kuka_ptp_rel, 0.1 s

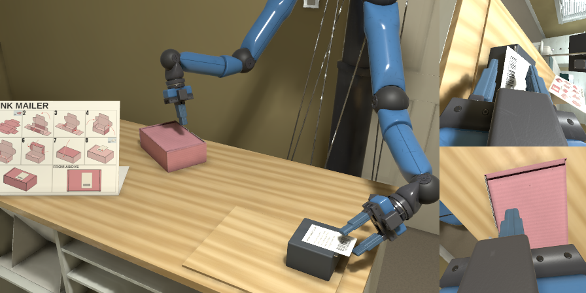R joints -3 33 72 21 -104 -84, 622 -113 141, -1 35 -94, 100 4 0, 0. L joints 59 34 42 68 -64 -32, 551 644 96, 89 -13 -44, 31 -53 79, 48. Torso joints 722. Base. Camera 1235 1187 737, -46 -77 -44, -86 51 0

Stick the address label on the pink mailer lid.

L: GRIP(7.6)
